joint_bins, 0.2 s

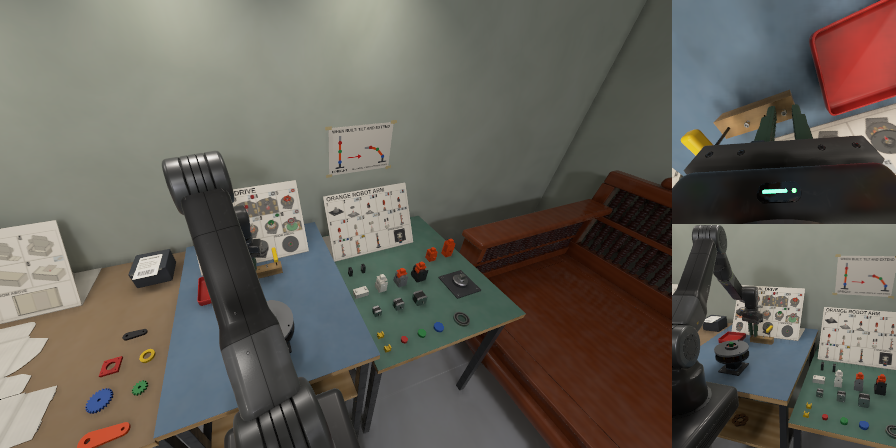R joints -10 59 68 0 53 25, 666 42 46, 0 0 -100, 26 97 0, 22. Torso joints 482. Base. Camera -85 -29 740, 76 -27 -58, -33 -94 0

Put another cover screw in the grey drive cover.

128 128 128 128 128 128 0 128 128 128 128
